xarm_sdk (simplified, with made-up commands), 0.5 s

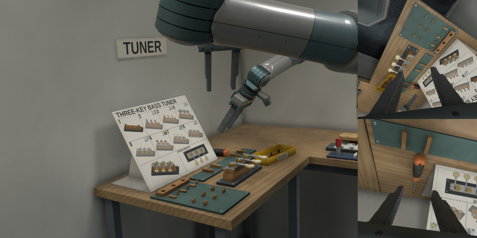R 650 -326 130, 59 -6 -80, 9 100 0, 60. L 479 125 357, 21 -37 -90, 86 51 -1, 58. Base. Camera 66 1153 475, 47 -86 -19, -88 -46 -6
right.set_servo_cartesian([650.2, -325.7, 130.4, -179.7, 36.4, 175.0])
right.set_gripper_position(399)
left.set_servo_cartesian([479.2, 124.5, 356.7, -179.7, 25.3, 120.5])
left.set_gripper_position(382)
base.move(0.0, 0.0, 0.0)

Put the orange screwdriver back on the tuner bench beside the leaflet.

finish()
